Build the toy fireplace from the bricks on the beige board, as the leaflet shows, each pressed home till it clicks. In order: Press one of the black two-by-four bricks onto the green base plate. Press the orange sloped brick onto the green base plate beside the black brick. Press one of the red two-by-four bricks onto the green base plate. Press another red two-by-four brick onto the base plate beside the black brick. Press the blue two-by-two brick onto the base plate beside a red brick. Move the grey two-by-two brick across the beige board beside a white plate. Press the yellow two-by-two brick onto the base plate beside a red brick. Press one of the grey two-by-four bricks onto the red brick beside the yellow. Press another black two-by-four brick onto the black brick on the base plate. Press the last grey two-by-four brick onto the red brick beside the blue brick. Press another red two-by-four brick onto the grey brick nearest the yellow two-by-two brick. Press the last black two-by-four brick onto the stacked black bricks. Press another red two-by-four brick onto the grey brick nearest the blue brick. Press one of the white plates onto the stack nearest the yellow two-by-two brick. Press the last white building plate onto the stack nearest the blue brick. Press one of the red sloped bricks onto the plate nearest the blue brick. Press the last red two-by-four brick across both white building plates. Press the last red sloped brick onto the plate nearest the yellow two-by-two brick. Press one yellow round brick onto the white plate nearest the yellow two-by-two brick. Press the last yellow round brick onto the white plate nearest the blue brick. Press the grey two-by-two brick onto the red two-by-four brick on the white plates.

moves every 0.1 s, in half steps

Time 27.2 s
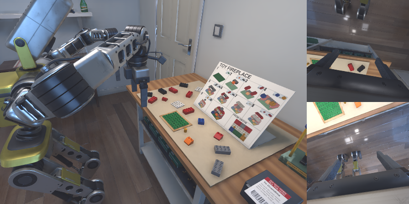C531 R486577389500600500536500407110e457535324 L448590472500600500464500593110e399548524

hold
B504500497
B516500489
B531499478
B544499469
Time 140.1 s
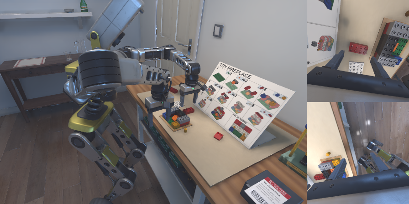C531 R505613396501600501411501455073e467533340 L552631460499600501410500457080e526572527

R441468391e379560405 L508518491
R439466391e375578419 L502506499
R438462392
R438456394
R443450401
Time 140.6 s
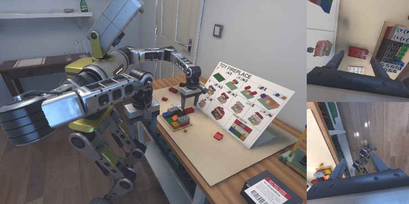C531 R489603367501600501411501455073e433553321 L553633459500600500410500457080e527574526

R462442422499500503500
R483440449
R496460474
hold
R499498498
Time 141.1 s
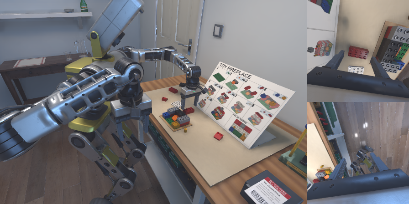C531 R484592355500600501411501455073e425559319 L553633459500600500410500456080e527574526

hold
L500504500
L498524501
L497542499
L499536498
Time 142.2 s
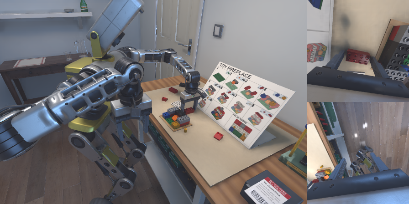C531 R484592355500600500411500455073e425559319 L553640459500600500410500457066e527577526

L500500500500500500500
hold
hold
hold
L500482500
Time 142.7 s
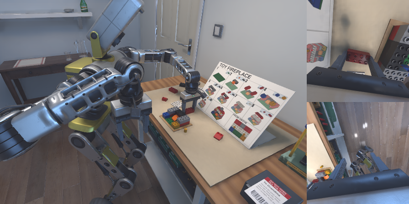C531 R484592355500600500411500455073e425559319 L553640459500600500410500457063e527577526

L499462498
L495442491
L491434478
L477438449
L465452419501498502500
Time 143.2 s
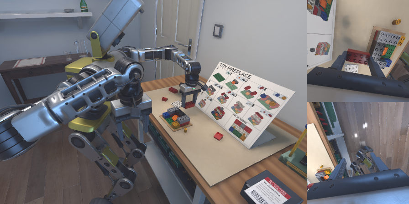C531 R484592355500600500411500455073e425559319 L549625451500600500410500457063e528571522

L458476402
L456498403500498500500
L463510419
L475516443
L488514470
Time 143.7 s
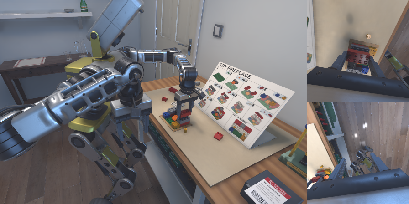C531 R484592355500600500411500455073e425559319 L540625430500600500410500456063e531570502

L497510490
hold
hold
hold
L497510499500498500500
L497518497
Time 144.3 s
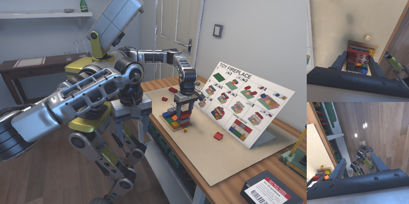C531 R484592355500600500411500455073e425559319 L540627429500600500411500455063e531571501

L502514499
L508506504
L501506502
L493504498
L497504503
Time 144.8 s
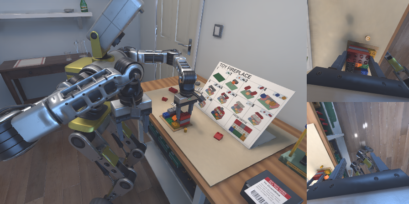C531 R484592355500600500411500455073e425559319 L540628429500600500411500455063e531572501

L504504507
L506512504
L500520500
L499522498
hold
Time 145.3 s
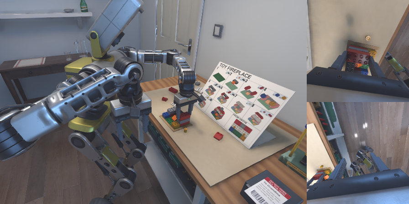C531 R483592355500600500411500455073e425559320 L540628430500600499411500455063e531572501

hold
hold
hold
L500522500
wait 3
L500522500
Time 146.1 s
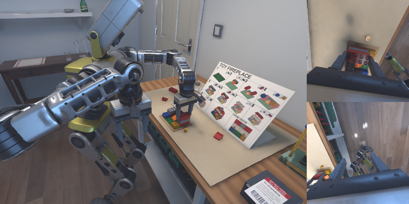C531 R483592355500600500411500455073e425559319 L540629429500600500411500455063e531573501

L500524500
hold
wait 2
L500510500
L498502501500500500510
hold
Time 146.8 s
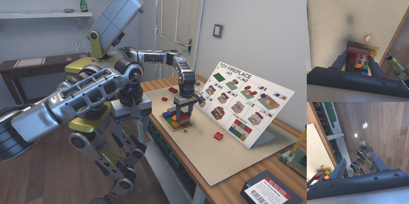C531 R484592355500600500411500455073e425559319 L540629429500600500411500455063e531573501

hold
L500500500
hold
hold
L500474500
L500454500
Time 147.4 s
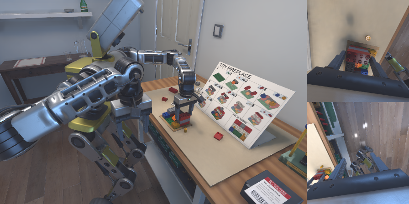C531 R484592355500600500411500455073e425559319 L540628429500600500411500455073e531572501

L502466499
L502492499
hold
L500502500
L500502500500500500460
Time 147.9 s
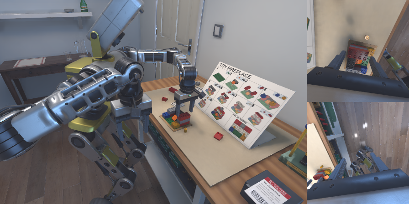C531 R484592355500600500411500455073e425559319 L540623429500600500411500455073e531570501

L500502500500500500460
L500500500500500500460
L500500500500500500467
hold
hold
hold
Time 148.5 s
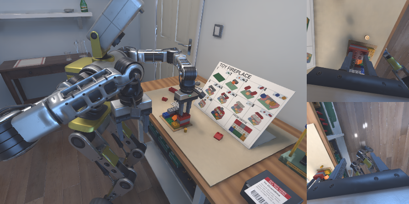C531 R484592355500600500411500455073e425559319 L540624429500600500411500455025e531570501

hold
hold
hold
L498502501
L498510501
L500520500
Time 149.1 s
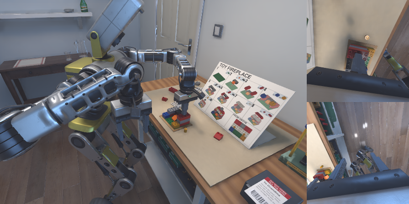C531 R484592355500600500411500455073e425559319 L540625429500600500411500455000e531570501

L500524500
L500528500
L502528499
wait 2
L502500499
L502474506501498502500
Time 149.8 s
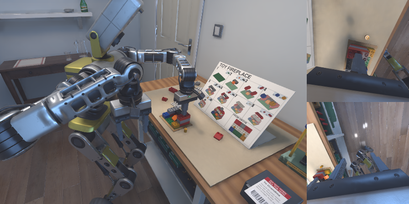C531 R483592355500600500411500455073e425559319 L540625430500600500411500455000e531571501

L502466537500492500500
L500474578499488498500
L505494612500482500500e486490606
L508504628500480500540
L508508634500478500540
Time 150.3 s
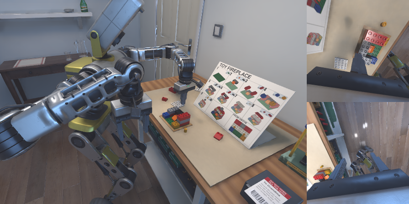C531 R484592355500600500411500455073e425559319 L541620451501600500417500444002e528568523

L510510635501478502540
L514512634501478502515
L518512633503478501500
L520512632502478499500
L522514632500478500500
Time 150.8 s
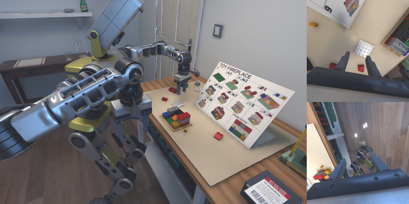C531 R484592355500600500411500455073e425559319 L545623487500600500431500428048e511570552

L524516633500478500500
L528516632503478501500
L531516629503478501500
L533516628500478500500
L536518629500478500500
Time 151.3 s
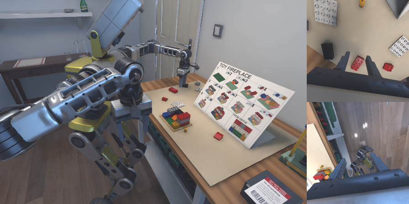C531 R484592355500600500411500455073e425559319 L552628523500600499447499415048e494572565

L536520625502480499500
L534520605502482499500
L525520578502486499500
L515516541
L506510513
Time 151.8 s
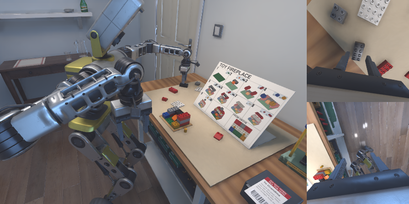C531 R484592355500600500411500455073e425559319 L560633547499600500459500409048e491573567

L502504499
hold
hold
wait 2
L499524498
L501544496500502500500
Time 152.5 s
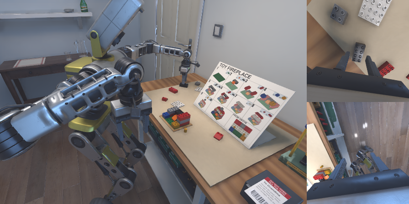C531 R484592355500600500411500455073e425559319 L560634547500600500459500409048e491573567

L501538496
L501518497
hold
hold
L500500500499500498470
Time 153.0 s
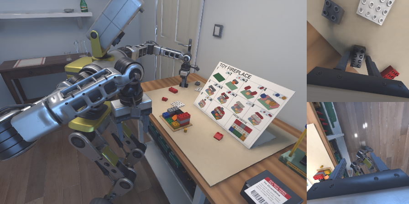C531 R484592355500600500411500455073e425559319 L560640546500600500458500409048e492574567

hold
hold
hold
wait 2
L500482500
L498464494
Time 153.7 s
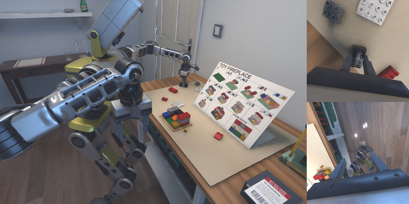C531 R484592355500600500411500455073e425559319 L560639546500600500458500409031e491574567

L493456465498506501500
Re498500501 L485458429501514502500e511488494
L479464395501520502500e522488489
L474470376500524500500
L472476368500524500500
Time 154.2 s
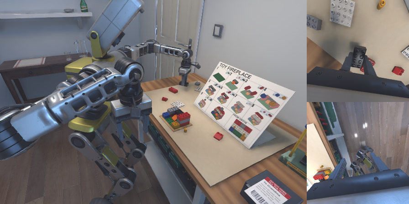C531 R484592355500600500411500455073e425559320 L556629526500600500446500416031e495571565

L473480366498524501500
L473482364499524503500
Re500500500 L471484364501526502500e566492443
L471484364500526500500e567486434
L473486364498524501500
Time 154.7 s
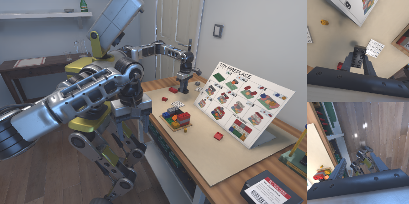C531 R484592355500600500411500455073e425559320 L548624489500600501428500430031e512570551

L473488364498524501500
L471488364498526501500
L471490366498526501500
L473492370500524500500
L477498390499520498500
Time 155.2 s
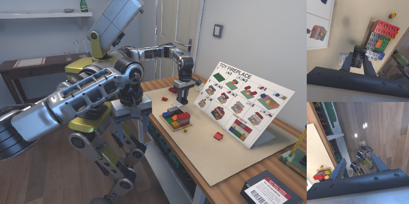C531 R484592355500600500411500455073e425559320 L540621453499600501414500449031e527569524

L484500419497514499500
L492504456
L498506486498502501500
hold
hold
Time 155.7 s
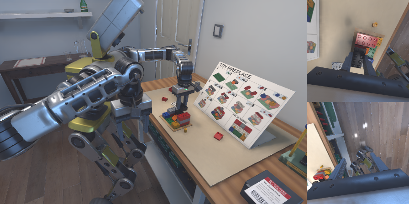C531 R484592355500600500411500455073e425559320 L538622442500600500411499454031e530569514

hold
L499518503
L497534503502502499500
L497534497
L499524492
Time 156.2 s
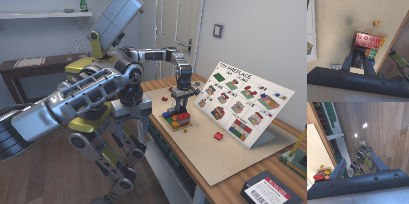C531 R484592355500600500411500455073e425559320 L538627442500600500411500455031e530572513

L506514498
L510506505
L503504503
L493506498
L493512498
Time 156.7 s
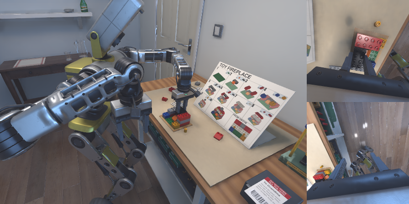C531 R484592355500600500411500455073e425559320 L538628442500600500411501455031e530573513

L498520501
L499520503499500503500
hold
hold
hold
L498520501
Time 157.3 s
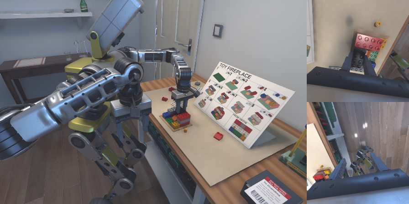C531 R483592355500600500411500455073e425559320 L538629442501600499411500455031e530573514

L498524501
hold
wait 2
L499510503
L498502501501500502510e500494500
L498500501e501492496
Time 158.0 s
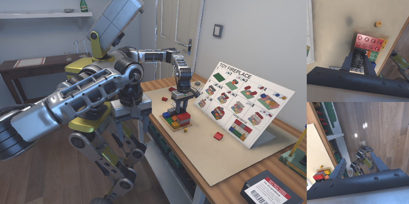C531 R484592355500600500411500455073e425559320 L538630442500600500411500455041e530573514

hold
hold
hold
hold
L500480500
L500464506500502500500
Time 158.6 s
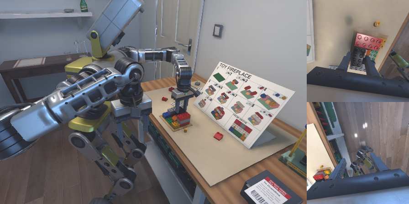C531 R484592355500600500411500455073e425558320 L538627442500600500411500455041e530572513

L493468536500516500500
L485484570500532500500
L482496600500546500500
L481502617500554500539
L484506625501558502500
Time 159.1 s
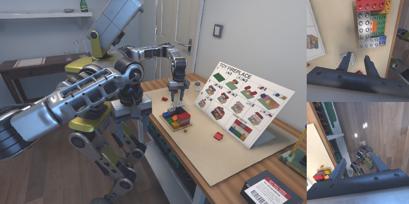C531 R484592355500600500411500455073e425559320 L534624465500600499400500491055e524570533

L488510626501558502500
L495512626502558499500
L499512626502558499500
L503514627501558502500
L507516626501558502500
